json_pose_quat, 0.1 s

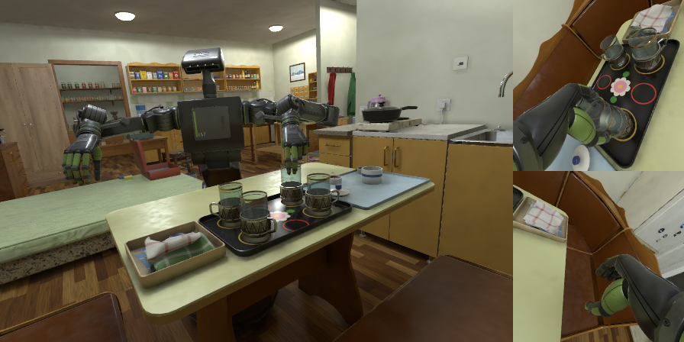R 530 -324 154, 14 0 -99, 99 8 14, 60, tips 15 10 125, 21 84 125, 4 85 126, -12 84 122, -28 87 109. L 475 284 124, -1 0 -100, -100 4 1, 59, tips 16 -10 124, 24 -84 125, 7 -85 125, -10 -43 56, -22 -41 51. Base. Camera 1335 141 328, -97 4 -23, 5 100 -7
{"right": {"position": [0.530, -0.324, 0.154], "rotation": [0.052, 0.677, 0.733, 0.047], "gripper": 0.060, "thumb": [0.015, 0.010, 0.125], "index": [0.021, 0.084, 0.125], "middle": [0.004, 0.085, 0.126], "ring": [-0.012, 0.084, 0.122], "little": [-0.028, 0.087, 0.109]}, "left": {"position": [0.475, 0.284, 0.124], "rotation": [0.005, 0.692, -0.722, -0.003], "gripper": 0.059, "thumb": [0.016, -0.010, 0.124], "index": [0.024, -0.084, 0.125], "middle": [0.007, -0.085, 0.125], "ring": [-0.010, -0.043, 0.056], "little": [-0.022, -0.041, 0.051]}, "base": [0.000, 0.000, 0.000]}

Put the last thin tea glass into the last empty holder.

{"right": {"thumb": [0.015, 0.009, 0.125]}, "left": {"position": [0.475, 0.284, 0.118], "gripper": 0.045, "thumb": [0.017, -0.034, 0.121], "index": [0.023, -0.072, 0.124], "middle": [0.007, -0.073, 0.123], "ring": [-0.011, -0.043, 0.056], "little": [-0.021, -0.041, 0.051]}}
